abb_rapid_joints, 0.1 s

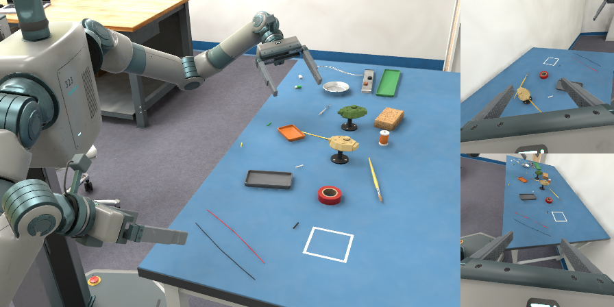R joints -9 48 49 141 -76 95 -24, 378 -363 201, 49 61 -62, 83 -55 11, 128. L joints 39 45 -11 100 97 -77 137, 661 266 217, 37 -81 -46, -92 -37 -9, 128. Torso joints 651. Base. Camera 618 -1065 787, -11 85 -51, 99 9 -5
T_ROB_R: MoveAbsJ [-8.9,47.8,49.2,140.8,-76.5,94.5,-23.9], vmax, fine, tool0;
T_ROB_R: g_MoveTo 128.0;
T_ROB_L: MoveAbsJ [39.1,45.5,-11.1,99.8,97.5,-77.4,137.5], vmax, fine, tool0;
T_ROB_L: g_MoveTo 128.0;
Set_torso [651.5];
Set_base [0.0,0.0,0.0];

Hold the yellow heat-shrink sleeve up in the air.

T_ROB_R: MoveAbsJ [-8.9,47.9,49.2,141.2,-76.5,94.4,-23.5], vmax, fine, tool0;
T_ROB_L: MoveAbsJ [38.9,45.6,-10.9,99.8,97.7,-77.5,137.2], vmax, fine, tool0;
Set_base [5.7,-27.0,1.7];
